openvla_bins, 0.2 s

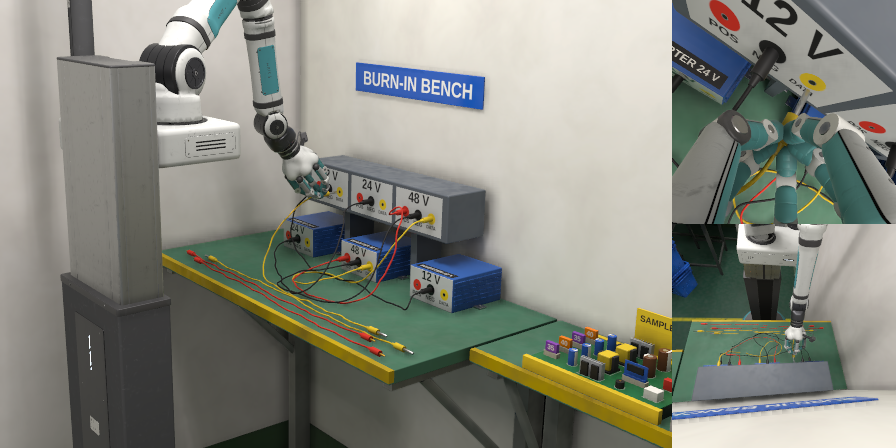R -44 -89 2471, 49 66 57, 39 42 -82, 9, tips 0 -13 145, 10 -4 144, 7 9 145, -6 12 146, -12 -6 145. Base. Camera 752, 1 -97 -25

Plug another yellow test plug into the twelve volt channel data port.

130 127 129 125 125 131 0 128 128 128 128 128 128 128 128 128 128 128 128 128 128 128 128 128 128
